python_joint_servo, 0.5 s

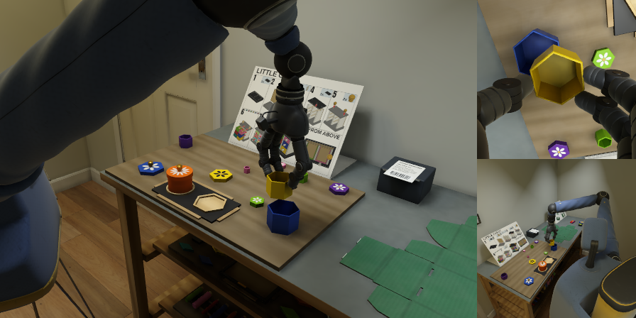R joints 134 35 -120 113 -73 31 61, 689 -183 139, 0 2 -100, -21 98 2, 47, tips 0 -36 176, 15 37 178, -15 32 177. Torso joints 430. Base. Camera 300 -876 545, 33 84 -42, 93 -36 2
arm.servo_j([2.334, 0.617, -2.102, 1.976, -1.268, 0.534, 1.073])
arm.gripper.move(0.047)
arm.move_thumb(0.000, -0.036, 0.176)
arm.move_index(0.015, 0.037, 0.178)
arm.move_middle(-0.015, 0.032, 0.177)
torso.move(0.430)
base.move(0.000, 0.000, 0.000)

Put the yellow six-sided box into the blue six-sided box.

arm.servo_j([2.332, 0.627, -2.113, 1.969, -1.281, 0.527, 1.054])
arm.gripper.move(0.045)
arm.move_thumb(0.000, -0.034, 0.176)
arm.move_index(0.015, 0.033, 0.177)
arm.move_middle(-0.015, 0.033, 0.177)
